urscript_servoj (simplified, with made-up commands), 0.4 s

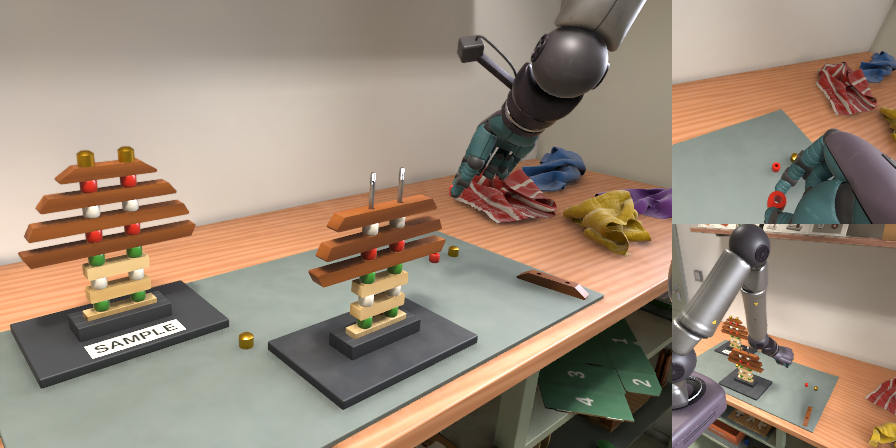R joints 36 38 25 128 30 -33 7, 504 -100 185, 34 25 -91, 60 -80 0, 5, tips 16 33 124, 16 61 125, 7 45 63, -10 42 56, -22 42 51. Torso joints 852. Base. Camera 29 537 394, 71 -62 -33, -64 -77 4
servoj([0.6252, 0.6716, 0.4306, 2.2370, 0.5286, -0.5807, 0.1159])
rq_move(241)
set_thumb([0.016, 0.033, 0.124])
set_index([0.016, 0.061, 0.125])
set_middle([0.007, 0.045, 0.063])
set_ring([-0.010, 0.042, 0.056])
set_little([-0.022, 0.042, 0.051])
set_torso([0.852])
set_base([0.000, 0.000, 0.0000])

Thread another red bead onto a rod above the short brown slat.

servoj([0.3750, 0.3450, 0.4565, 2.3660, 0.9261, -0.4659, -0.0334])
rq_move(255)
set_thumb([0.015, 0.042, 0.122])
set_index([0.017, 0.052, 0.122])
set_little([-0.021, 0.041, 0.051])
